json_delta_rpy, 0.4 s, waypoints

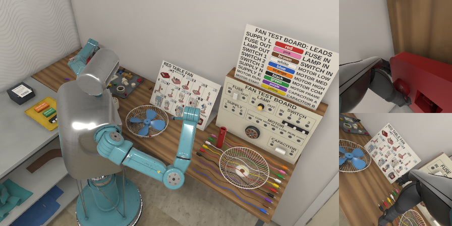R 485 -191 233, -5 -2 -100, 66 75 -5, 96, tips 15 -12 123, 21 106 124, 4 106 125. L 167 915 60, -49 62 -61, -87 -31 37, 74, tips 18 0 125, 21 -91 125, 5 -86 125. Base. Camera 22 -1006 1281, 27 65 -71, 93 -37 2

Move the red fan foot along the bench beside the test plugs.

{"right": {"position": {"x": -0.5, "y": -1.2, "z": -0.5}, "rotation": {"roll": 0.1, "pitch": 0.0, "yaw": 0.0}, "thumb": {"thumb_x": 0.0, "thumb_y": 0.1, "thumb_z": 0.0}, "index": {"index_x": 0.0, "index_y": -0.1, "index_z": 0.0}}, "left": {"position": {"x": -0.9, "y": -3.0, "z": 9.9}, "rotation": {"roll": -0.5, "pitch": 1.3, "yaw": 0.0}, "grip": 0.61, "thumb": {"thumb_x": -13.0, "thumb_y": -28.3, "thumb_z": -1.0}, "index": {"index_x": -0.2, "index_y": 26.0, "index_z": -2.0}, "middle": {"middle_x": -0.1, "middle_y": 13.8, "middle_z": -2.6}}, "base": {"forward": 0.1, "left": 0.1, "turn_left": 0.0}}
